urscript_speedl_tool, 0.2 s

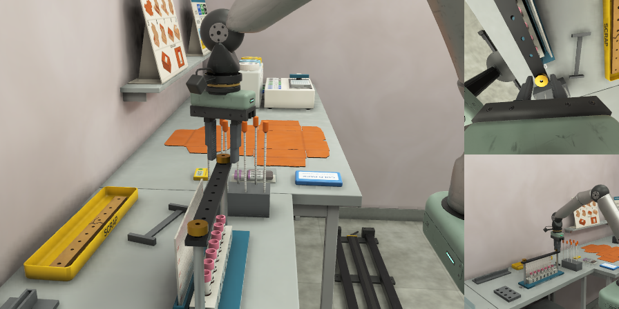R -17 266 852, 0 100 0, -92 0 40, 35. Camera 442, 0 30 95, 100 0 0

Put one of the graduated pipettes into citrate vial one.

speedl(in_tool([0.002, -0.001, -0.043, 0.00, 0.00, -0.67]), a=5)
rq_move(173)
